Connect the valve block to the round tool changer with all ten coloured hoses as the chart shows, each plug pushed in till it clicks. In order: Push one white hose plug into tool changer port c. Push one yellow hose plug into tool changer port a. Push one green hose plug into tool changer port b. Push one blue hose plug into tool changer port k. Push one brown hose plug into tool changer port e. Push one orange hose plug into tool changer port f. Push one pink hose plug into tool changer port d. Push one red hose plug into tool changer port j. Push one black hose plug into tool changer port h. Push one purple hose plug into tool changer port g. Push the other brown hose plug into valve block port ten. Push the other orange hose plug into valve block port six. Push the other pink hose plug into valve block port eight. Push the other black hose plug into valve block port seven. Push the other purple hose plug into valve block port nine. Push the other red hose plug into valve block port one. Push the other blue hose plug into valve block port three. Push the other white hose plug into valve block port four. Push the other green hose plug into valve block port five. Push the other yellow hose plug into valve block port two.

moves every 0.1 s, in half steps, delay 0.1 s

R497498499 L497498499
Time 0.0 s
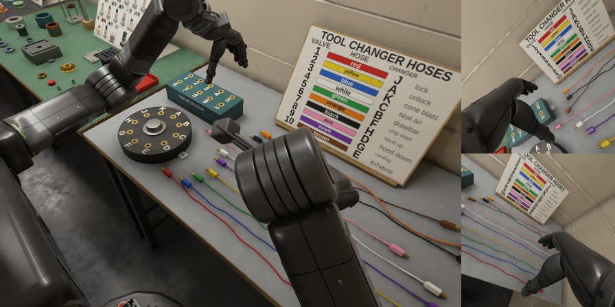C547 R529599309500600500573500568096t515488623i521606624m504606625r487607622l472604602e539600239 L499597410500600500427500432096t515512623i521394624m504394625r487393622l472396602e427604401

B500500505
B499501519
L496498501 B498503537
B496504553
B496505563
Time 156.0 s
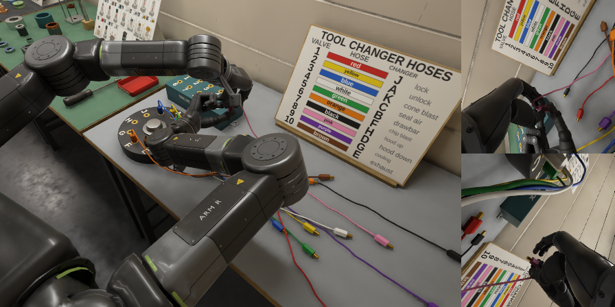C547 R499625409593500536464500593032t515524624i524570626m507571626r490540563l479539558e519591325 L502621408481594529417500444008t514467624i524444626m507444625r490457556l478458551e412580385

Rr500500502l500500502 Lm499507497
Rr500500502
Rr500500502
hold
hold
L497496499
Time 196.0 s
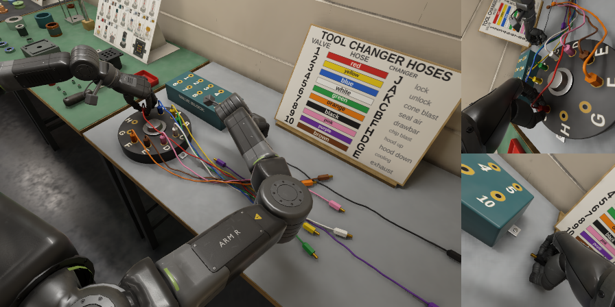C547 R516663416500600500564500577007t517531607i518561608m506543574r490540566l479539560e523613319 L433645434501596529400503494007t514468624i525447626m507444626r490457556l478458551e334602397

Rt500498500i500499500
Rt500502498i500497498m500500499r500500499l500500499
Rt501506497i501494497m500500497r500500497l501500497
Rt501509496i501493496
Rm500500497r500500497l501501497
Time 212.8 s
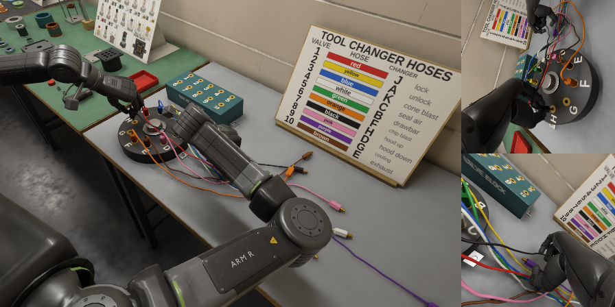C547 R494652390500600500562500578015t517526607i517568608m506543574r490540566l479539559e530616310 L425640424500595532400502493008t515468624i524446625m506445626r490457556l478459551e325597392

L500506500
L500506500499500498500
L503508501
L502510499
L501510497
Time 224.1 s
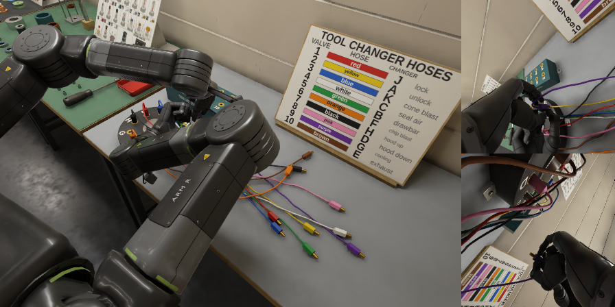C547 R482625398594500535465500594003t519536606i519562607m507546563r490544556l478542551e506581333 L480621398468594512464500407017t515470624i524439626m506437625r490460566l479461559e409575385

Lt500496500i500506500m500504500
Lt500501500m500504500
Li499501499m500504500
Li499500499m500504500
Lm500504500
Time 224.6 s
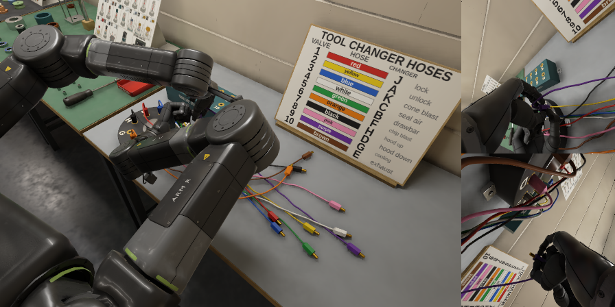C547 R482625398594500535465500594003t519536606i519562607m507546563r490544556l478542551e506581333 L480621398468594512464500407013t515470624i524442625m506443625r490460566l479461559e409575385

Lm500505500
Lt501495499i499502499m500501499
Lt501490498i499505499m500503498r500500497l500500498
Rt500509495i500493498 Lt501487496i499506498m500504497l501500497
Lt501489497r500500497
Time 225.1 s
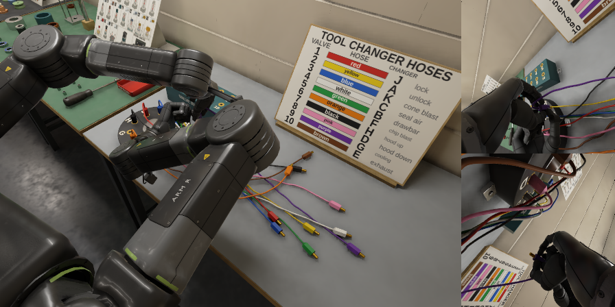C547 R482625398594500535465500594003t519536606i519562607m507546563r490544556l478542551e506581333 L480621398468594512464500407010t515468624i524443625m506444625r490460564l479461558e409575385

Lt501489497i499506498m500506497r500500497l501499497
hold
Lr500500497l500500498
Lr500500497l500500498
hold
Rt500505497i501496498 Lr500499497l500499498
Rt499500500i500499500
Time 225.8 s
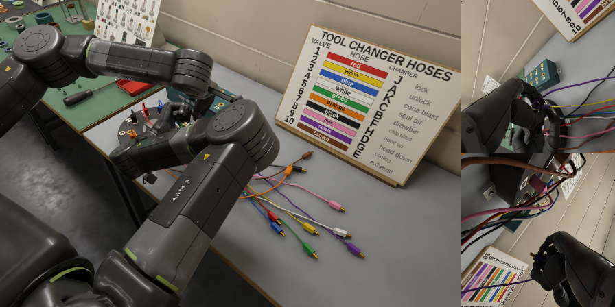C547 R482625398594500535465500594003t519536606i518562608m507546563r490544556l478542551e506581333 L480621398468594512464500407009t515468624i524443625m507445625r490460558l479460553e409575385

Rt500499500i500501500
Rt500498500i500502500 Lm499505498r500499499l500499499
Rt500497501i499503500
Rt500497500i499503500
Rt499491500i499508500m500499504r500498503l501499503 Li499506498r499499499l500500499
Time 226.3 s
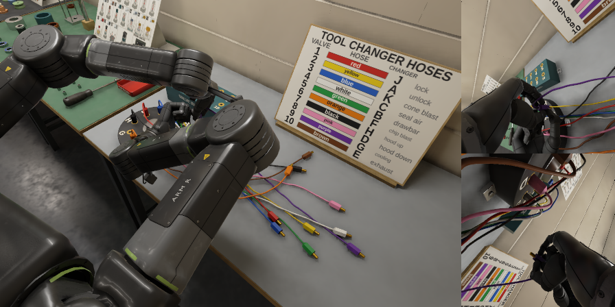C547 R482625398594500535465500594007t519533607i518564608m507546563r490544556l478542551e506581333 L480621398468594512464500407009t515468624i524443625m506445625r490458557l478458551e409575385

Rt499490501i499508500m500499506r500499503l500499503
Rr500498506l501498505
Rt499495500m500500506l500499503
Rm500499505r500500504l500500503
Rm500499505r500500502l501499504
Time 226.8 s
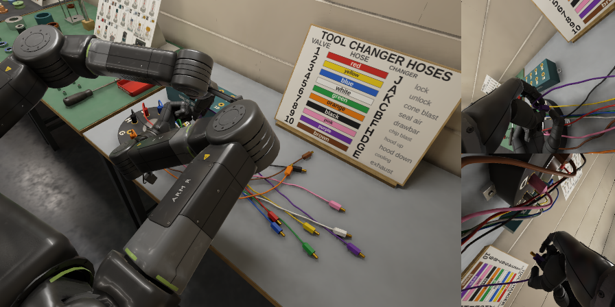C547 R482625398594500535465500594022t517522607i517572608m507544571r490541563l478540556e506581333 L480621398468594512464500407008t515468624i524443625m506445625r490457556l478458551e409575385

Rr500500502l501499503
hold
Rr500499501l500500501
Rm499500501r500499501
Rr500499501
hold
R492498497 L499492498
R482500492 L499482498
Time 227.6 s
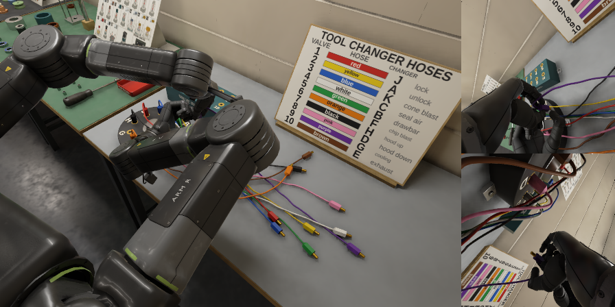C547 R482625398594500535465500594022t517521607i517572608m506543575r490540566l479539560e505581333 L480621398468594512464500407008t515467624i524443625m506445625r490457556l478458551e409574385

R466502485 L497470499500502500500
R452502478e470508521 L494462502i498507497r500499500
R454500471500502506500e473506517 L488464509500508500500
R473498464500506517500 L478478522502516499500
R498492458502510527500 L466490533502526499500
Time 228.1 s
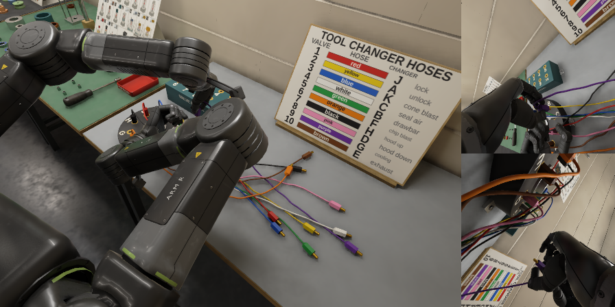C547 R473625393594504534466498594022t517521607i517572608m506543575r490540566l479539560e501583337 L479614400469594514459500409008t515467624i524443625m506446625r490457556l478458551e405571386

R520492453501512534500 L457506543502532499500m500503499e426502540
R530488451500514539500t500505500i500495500 L451508550500538500500
R534486450498516539500t500503499i501497499m501500499 L447510551500540500500
R534488450500516539500t500502500i500498500e554502461 L443510546500540500500t502489497i498508498
R536488451500514539500t500500499i500498499e548474453 L440510539502540499500t502487496i498508497m500504498
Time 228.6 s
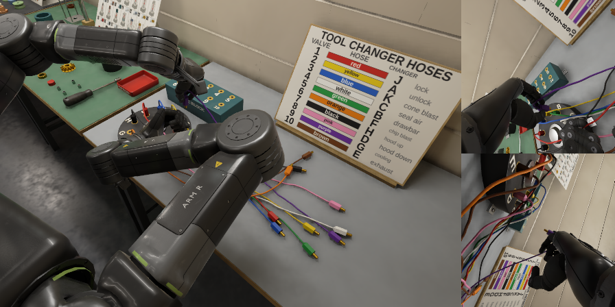C547 R480625381591534523479490597017t517524606i517569607m506543574r490540566l479539560e513586329 L467616412475594524433501426008t515467624i524443625m506445625r490457556l478458551e385574396

R536486451500514539500t500503499i501495499m500500498r500500498l500500498e546458447 L435508530501542497500t502490497m500503498
R534484450500516539500t500502500i500499500m500500501r500500501l501500500 L431506521501542497500i498508497
R534490450499516541500t500502500i500498500m499500500r500501500l501500500e543456435 L423514511500540500500m500503499e434524511
R534488456499514541500t500500501i499501501m500500501r500500501l500500501e542450427 L420510504500540500500e386524505
R532486468501516540500i500501501e539462431 L413510494499542498500e379526493
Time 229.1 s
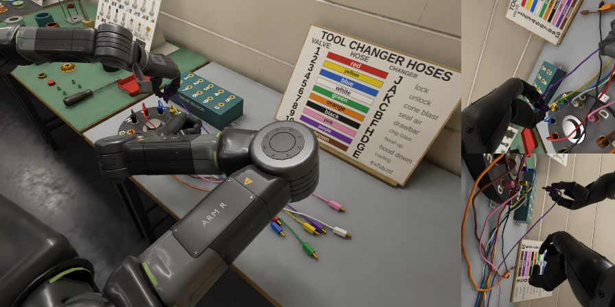C547 R487623370579560514494485599013t517527606i517566607m506543574r490540566l479539559e524575314 L453619418483593531414501450008t515467624i524443625m506445625r490457556l478458551e358580400

R521490483498516539500 L408512485501542497500t502489497
R511488506500514539500 L408510481502540499500t502487496i498509497m500504498
R504492526498514539500 L408512481500540500500t502486495i498510496m500505497
R499494546501514540500 L418522483498534501500t502485495m500506497
R491492559501514540500 L434540485498528501500i498511496
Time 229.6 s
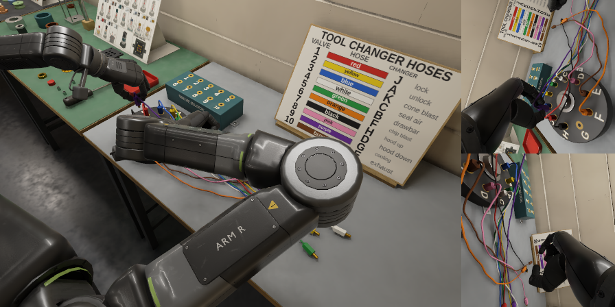C547 R490622370555583505511486598014t517526607i517568608m506543574r490540566l478539560e530577306 L431622415497593536402503483008t515467624i524443625m506445625r490457556l478458551e329588394

R486492568501514540500 L458558487500518500500m499506498
R483492571501514540500 L479568491t501490497i498508497m499503499
R485494571501514540500 L493562494
R486496568500514539500 L499544496498500501500
R488496563502514538500 L500526494
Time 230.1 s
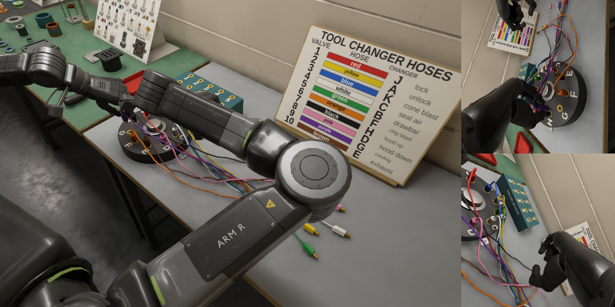C547 R485622387524597500527493596014t517526607i517568608m506543574r490540566l478539560e527583313 L423636413501593536400503493008t514467624i523443625m506445625r490457556l478458551e321595390

R489496554503512533500
R492496540502510527500
R494498528501506519500 L501496497
R499498513500504511500
R500498504
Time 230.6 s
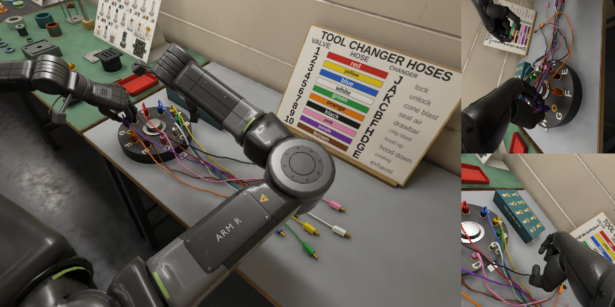C547 R482622399501600499536500593014t517526607i517568608m506543574r490540566l478539560e525586317 L423639413500594535400503493008t514467624i523443625m506445625r490457556l478458551e321596390

hold
hold
hold
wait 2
R505498496 L503498497
hold
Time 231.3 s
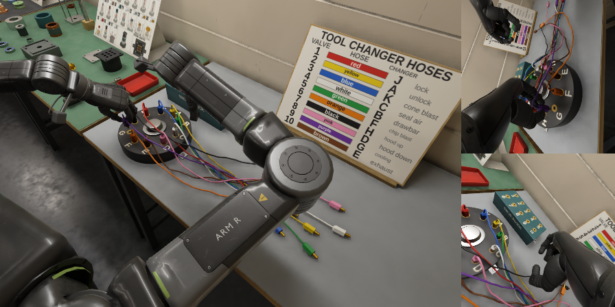C547 R482622399500600500536500593014t517526607i517568608m506543574r490540566l478539560e525587317 L423639413500594535400503493008t514467624i523443625m506445625r490457556l478458551e321595390

L503498497
hold
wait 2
L502498499498500501500
L500500500494500500500
L500502500487500499500
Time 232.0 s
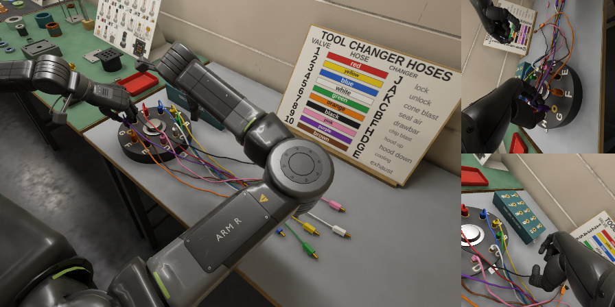C547 R482622399500600500536500593014t517526607i517568608m506543574r490540566l478539560e525587317 L424639413500594534400503493008t514467624i523443625m506445625r490457556l478458551e322595391

L500506500482500499500e503496501
L501506502482500499500
L501504502485500500500t502489497i499507498m500505498
L501504502489500500500
L503506501494500500500
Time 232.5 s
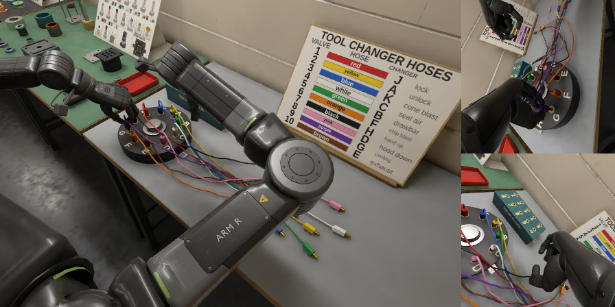C547 R482622399500600500536500593014t517526607i517568608m506543574r490540566l478539560e525587317 L424641413501598521400502493008t514467624i524443626m506445625r490457556l478458551e322595391

L503508501
L502508499
L501508497
L501508497
hold
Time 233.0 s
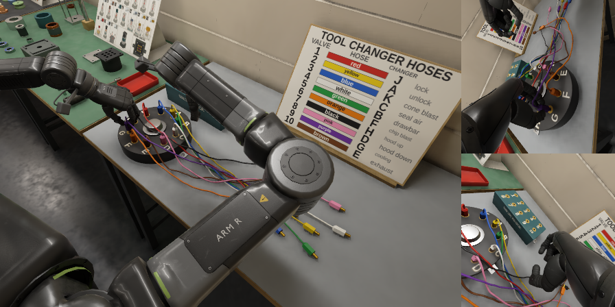C547 R482622399500600500536500593014t517526607i517568608m506543574r490540566l478539560e525587317 L424643414501598520400502493008t514467624i524443626m506446625r490457556l478458551e323596391

Lt502486496i498508497m500506497
Lt502485496m500507497
Lt503483495i498509497m500507496
Lm500508496
L499504498i498510496
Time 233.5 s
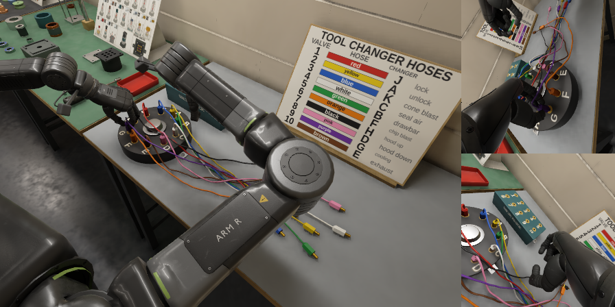C547 R482622399500600500536500593014t517526607i517568608m506543574r490540566l478539560e525587317 L424643414501598520400502493007t514466624i524443626m506446625r490457556l478458551e323596391

L499508498
L499512498
L499516498
L499520496
L499522496
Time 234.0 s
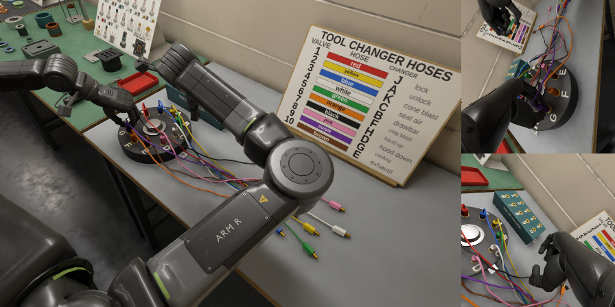C547 R482622399500600500536500593014t517526607i517568608m506543574r490540566l478539560e525587317 L424645414501598520400503493007t514466624i524444625m507446625r490457556l478458551e323597391

L497520499
hold
hold
L499508498
L499504498
L499500498
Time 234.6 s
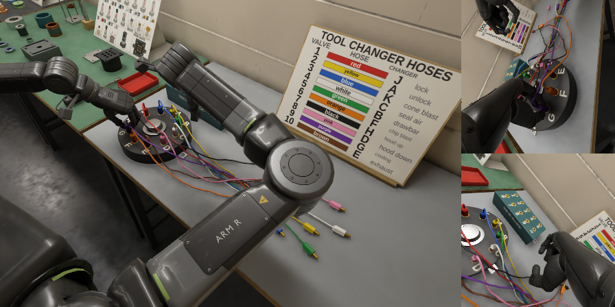C547 R482622399500600500536500593014t517526607i517568608m506543574r490540566l478539560e525587317 L424646414501598520400503493007t514467624i524444625m507446625r490457556l478458551e323597391

hold
L499500498
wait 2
L499500498
hold
L499496498
L499492498
hold
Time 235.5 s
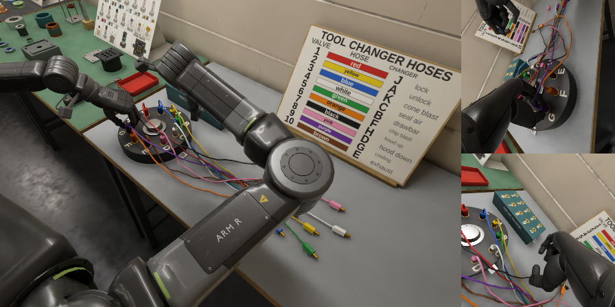C547 R482622399500600500536500593014t517526607i517568608m506543574r490540566l478539560e525587317 L424645414501598520400502493007t514467624i525444625m507446625r490457556l478458551e323597391

Lt502484495i498509497m499507497
Lt502483494i497510497m499508496
hold
Lm499509496
Lt503483494
hold
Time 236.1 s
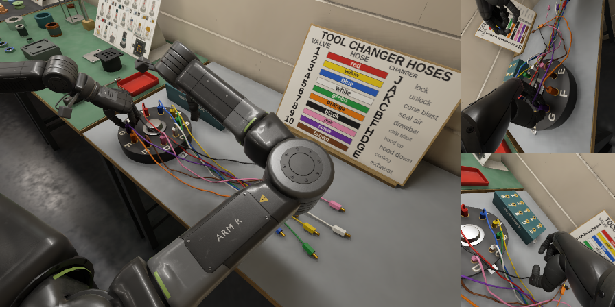C547 R482622399500600500536500593014t517526607i517568608m506543574r490540566l478539560e525587317 L424645414501598520400502493007t514466624i524443626m506446625r490457556l478458551e322597391

Lt502485495i498509496m499507496r500500501l500500501
L499498498t501494498i499501498m500499498r500501502l500500503
L499500498t501504500i500491500m500490500r500501505l501502507
L501500497t501507500i501490500m500487500r500502505l501502504
Lt501509501i500491500m500488501l500501503
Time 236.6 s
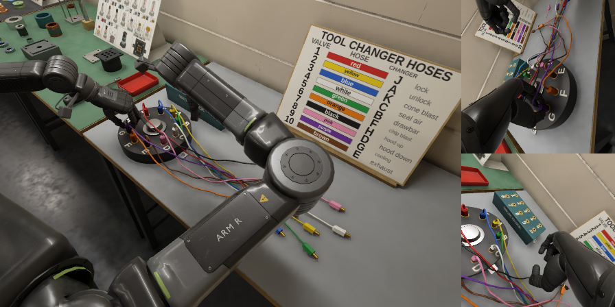C547 R482622399500600500536500593014t517526607i517568608m506543574r490540566l478539560e525587317 L423645414501598520400502493017t515469624i524436626m506438625r490458561l478460556e322597391

Lt500505500i499496499m500494500r500500502l500500502
Lt500502500i499499500m500499500r500500502
Lr500500502l501500502
L500494496r500500502
L501484497r500500502
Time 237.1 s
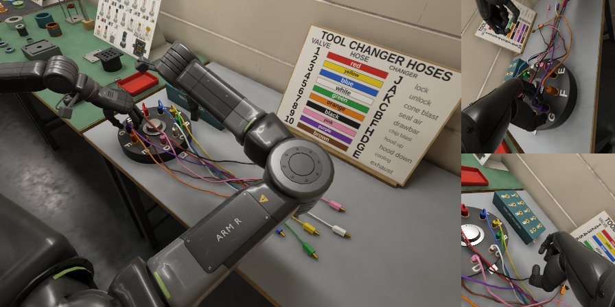C547 R482622399500600500536500593014t517526607i517568608m506543574r490540566l478539560e525587317 L424646414501598520400502493027t515474624i524432626m506433625r490459564l478460559e323597391

L501468497l500501501
L501450497r500501501
L501436497r500501501
L501428497l501500500e504472500
L500422496e504470500
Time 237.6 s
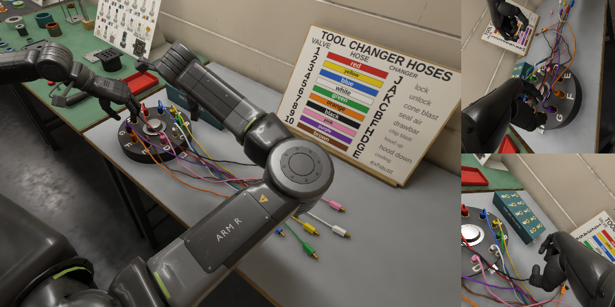C547 R482622399500600500536500593014t517526607i517568608m506543574r490540566l478539560e525587317 L424634414501598520400502493027t515474624i524432626m506433625r490460566l478461560e323594391

L500412496e512466502
L500412496e510470503
L501418497e512470504
L501436497e512478502
L501452497e509480501
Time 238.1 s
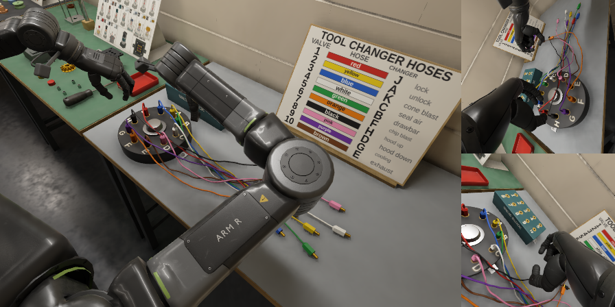C547 R482622399500600500536500593014t517526607i517568608m506543574r490540566l478539560e525587317 L424614414501598520400502493027t515474624i524432626m506433625r490460566l479461560e325586391

L501474497e504488500
Le500496500
L501496497
hold
hold
R500496496 L500496496
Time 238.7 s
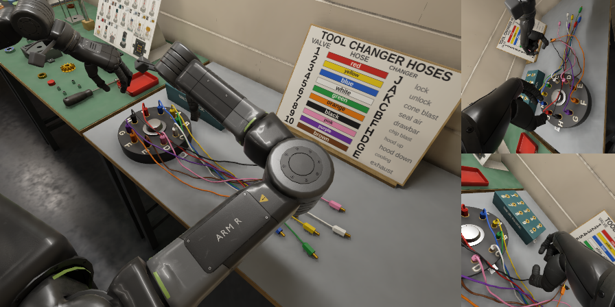C547 R482622399500600500536500593014t517526607i517568608m506543574r490540566l478539560e525587317 L424611414501598520400502493027t515474624i524432626m506433625r490460566l479461560e326585391

R500486496502500499500e497514503 L500486496e505510507
R500468496e494520507 L500468496e512514508
R499450496e487518510 L499452496502500499500e517512510
R500444496e482508509 L499446496e521502509
R500444496e483494505 L499444498e519490503
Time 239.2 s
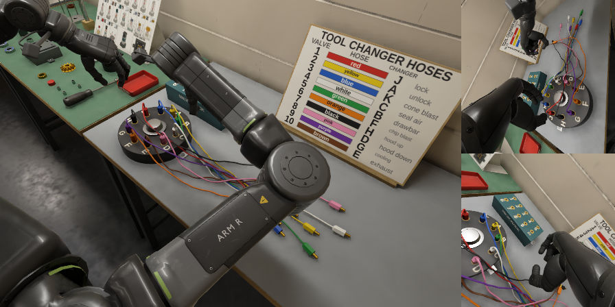C547 R482612398501600500536499593014t517526607i517568608m506543574r490540566l478539560e523589318 L423602414501598521400503493027t515474624i524432626m506433625r490460566l479461560e328587393

R501454497e484488502 L501452497e516482502
R501458497e484488502 L503456497e515482500
R502458499e482492503 L503456497e518484501
R502462499e480496504 L502462499e518488501
R502474499e479506506 L502474499498500501500e517496500
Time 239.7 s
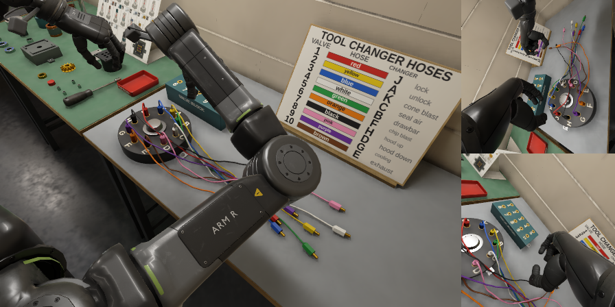C547 R482603399501600500536500593014t517526607i517568608m506543574r490540566l478539560e519587319 L424592414501598520400503493027t515474624i524432626m506433625r490460566l479461560e332583393

R501490497e483518505 L502490499e516508502
Le507510501
R501500497500500500500
hold
hold
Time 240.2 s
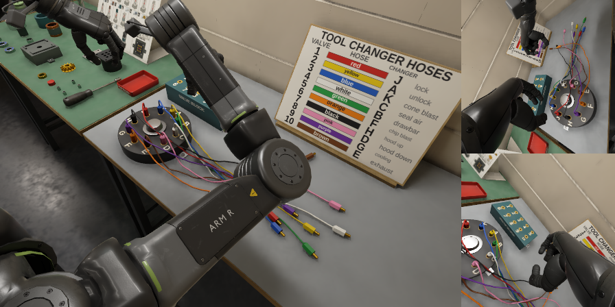C547 R482602399500600500536500593014t517526607i517568608m506543574r490540566l478539560e517589320 L424592414501598519400502493027t515474624i524432626m506433625r490460566l479461560e334584393

hold
B506501494
B518503483
B532506469
B543508459
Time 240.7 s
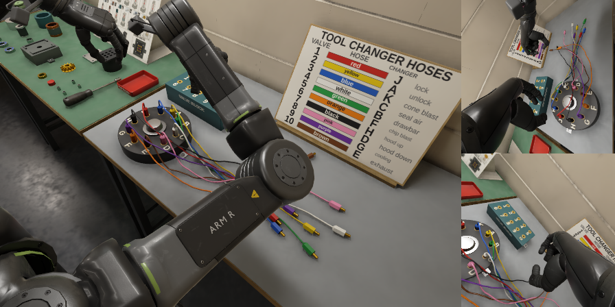C547 R488601400501600501540499591014t517526607i517568608m506543574r490540566l478539560e520589321 L430591417502598520400503497027t515474624i524432626m506433625r490460566l479461560e341584402

B548508454
B547507455
B539506463
B526505475
B511502489
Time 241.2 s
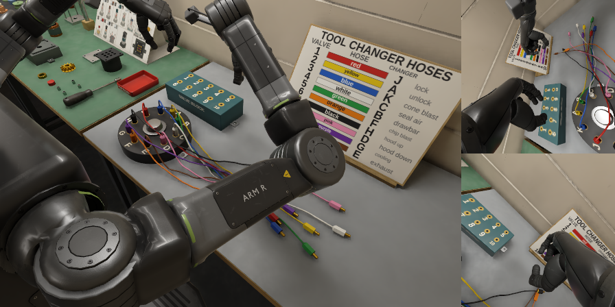C547 R514602410500600500553500585014t517526607i517568608m506543574r490540566l478539560e532589325 L459592436504598519401502512027t515474624i524432626m506433625r490460566l479461560e365583431

hold
hold
hold
hold
hold
